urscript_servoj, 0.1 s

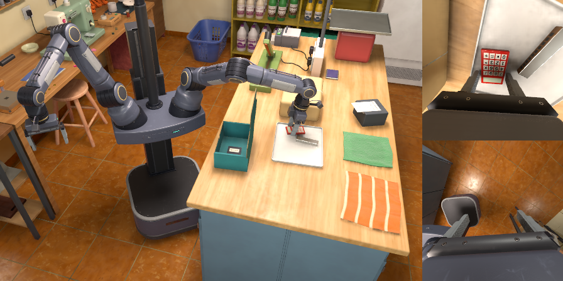R joints 30 2 -5 94 -17 73 -31, 327 -477 1005, 0 0 -100, 0 -100 0, 110. L joints 11 54 -73 63 44 84 3, 429 559 870, -6 -17 -98, 95 -31 0, 59. Torso joints 456. Base. Camera 1561 -210 1938, -72 24 -65, 33 95 -2
servoj([0.5273, 0.0365, -0.0786, 1.6467, -0.2957, 1.2666, -0.5451]) # right
rq_move(0) # right
servoj([0.1848, 0.9479, -1.2746, 1.1036, 0.7753, 1.4695, 0.0565]) # left
rq_move(117) # left
set_torso([0.456])
set_base([0.000, 0.000, 0.0000])

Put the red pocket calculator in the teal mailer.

rq_move(124) # left
set_base([0.000, 0.000, -0.0002])
